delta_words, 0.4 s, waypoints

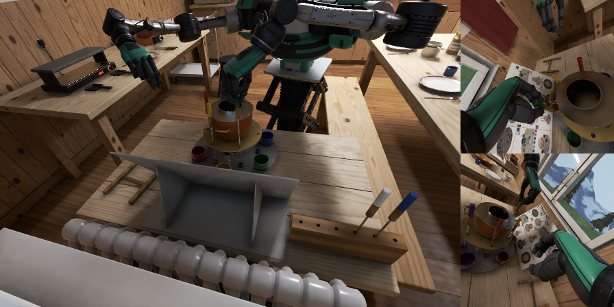R -269 267 653, 16 97 -19, 61 -25 -75, 22, tips 15 28 124, 23 65 126, 6 65 125, -10 41 66, -22 39 59. L 0 274 533, -3 100 -1, 97 3 25, 5, tips 15 -37 125, 24 -58 125, 6 -55 125, -10 -40 63, -21 -40 57. Base. Camera 1261, -5 67 74, 100 7 0

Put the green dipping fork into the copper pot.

R right 0 close 1t500501500m500500500r500500500l501500501 L down 31 away 1 close 5t500497499i499502500m500500499r500500500l500500500 B500500500
